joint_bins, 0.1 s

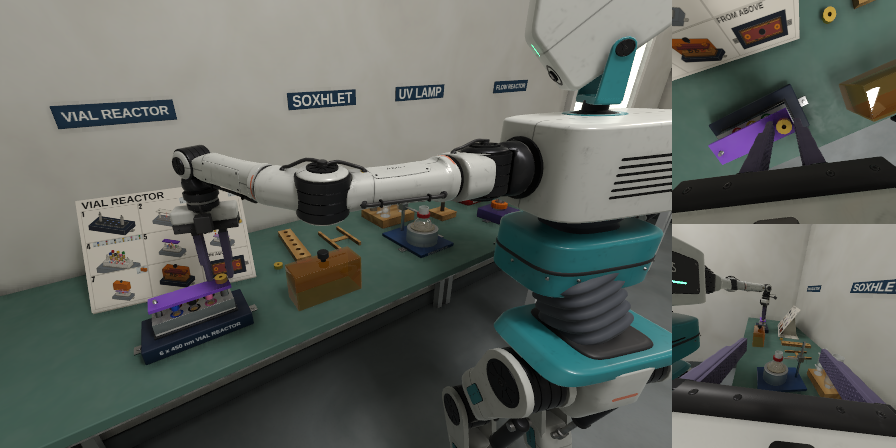R joints 34 38 -16 95 126 -80 117, 449 -102 1085, -8 99 -7, 100 8 2, 128. L joints 87 102 -81 57 -93 95 -44, 204 773 950, 0 0 -100, 1 -100 0, 35. Torso joints 351. Base. Camera -448 614 1331, 90 -17 -41, -20 -98 -5

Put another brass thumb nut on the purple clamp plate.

128 128 128 128 128 128 128 255 128 125 143 125 119 140 126 68 128 128 128 128
